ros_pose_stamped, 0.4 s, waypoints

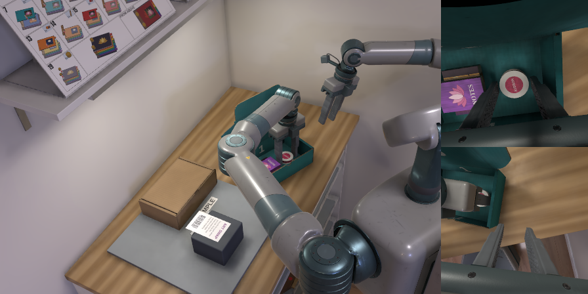R 616 -266 147, 12 23 -97, 9 -97 -21, 41. L 655 -120 17, 0 0 -100, 6 -100 0, 61. Base. Camera -317 650 1161, 67 -35 -66, -53 -84 -9
right_pose: {position: {x: 0.6159, y: -0.2664, z: 0.1473}, orientation: {x: -0.991, y: -0.040, z: -0.067, w: 0.111}}
right_gripper: {position: 0.0405}
left_pose: {position: {x: 0.6554, y: -0.1202, z: 0.0169}, orientation: {x: -0.999, y: -0.032, z: 0.000, w: 0.000}}
left_gripper: {position: 0.0608}
base: {forward: 0.0000, left: 0.0000, turn_left: 0.000}

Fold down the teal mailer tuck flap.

right_pose: {position: {x: 0.6162, y: -0.2663, z: 0.1474}, orientation: {x: -0.991, y: -0.040, z: -0.067, w: 0.111}}
left_pose: {position: {x: 0.6551, y: -0.1202, z: 0.0387}, orientation: {x: -0.999, y: -0.033, z: -0.001, w: 0.000}}
